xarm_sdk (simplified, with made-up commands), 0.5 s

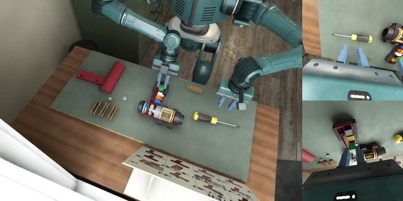R 431 -28 90, 40 1 -92, -2 100 1, 19. L 477 241 156, 0 0 -100, 2 -100 0, 28. Base. Camera 973 99 839, -51 -16 -85, -36 93 3
right.set_servo_cartesian([431.1, -27.6, 90.5, 179.7, 23.4, -179.0])
right.set_gripper_position(148)
left.set_servo_cartesian([477.3, 241.2, 156.0, -179.8, -0.2, 1.0])
left.set_gripper_position(217)
base.move(0.0, 0.0, 0.0)

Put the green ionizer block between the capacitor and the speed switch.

right.set_servo_cartesian([430.0, -27.7, 65.8, 179.6, 23.3, -179.0])
right.set_gripper_position(118)
base.move(0.0, 0.2, 0.0)
